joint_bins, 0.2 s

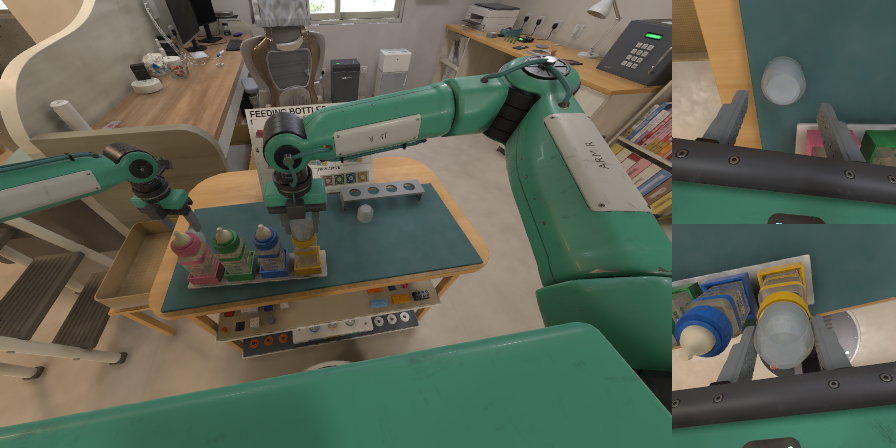R joints 103 18 -97 111 -80 83 -85, 462 15 890, 1 0 -100, -6 -100 0, 52. L joints 100 56 -111 99 94 -76 29, 593 350 799, 0 0 -100, -22 -98 0, 68. Torso joints 497. Base. Camera 132 -10 1284, 64 -10 -76, -15 -99 0

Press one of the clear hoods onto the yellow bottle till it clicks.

126 128 126 128 125 126 128 92 128 128 128 127 128 128 128 159 128 128 128 128
